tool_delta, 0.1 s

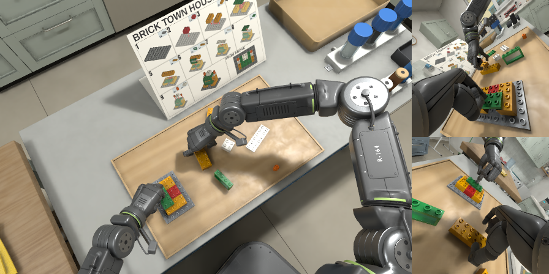R -10 840 295, 0 100 0, -91 0 -41, 29, tips 13 11 90, 13 68 91, 5 37 62, -9 34 56, -18 33 50. L -116 825 155, 20 95 25, -37 31 -88, 0, tips 17 -37 67, 15 -40 104, 5 -37 62, -8 -34 55, -19 -32 50. Base. Camera 1733, 1 93 38, 100 -1 0

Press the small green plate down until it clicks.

R501500500t499500500i500500500m500500500r500500499l500500500 L498506515500500501500t500500500i500499501m500500500r500500500l500500500 B500500500
